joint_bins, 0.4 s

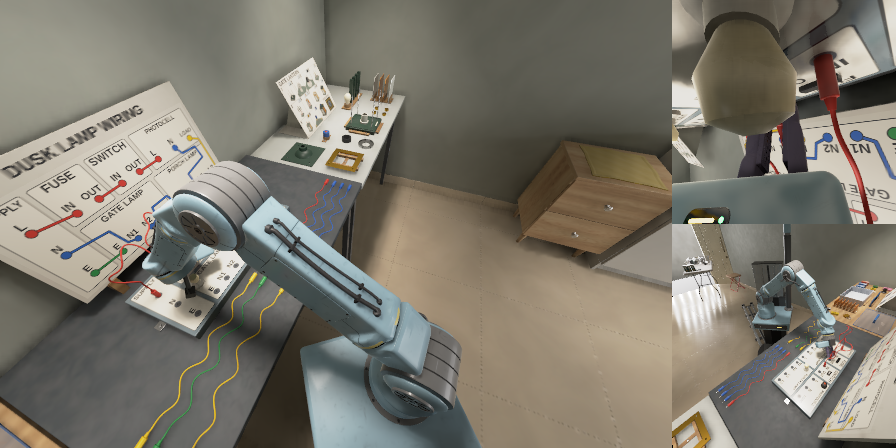R joints -48 49 9 94 -96 31 103, 501 495 64, 60 22 -77, -35 94 0, 11. Torso joints 494. Base. Camera 14 164 678, 63 -17 -76, -26 -97 0

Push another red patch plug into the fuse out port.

127 129 127 128 126 127 131 1 128 128 128 128
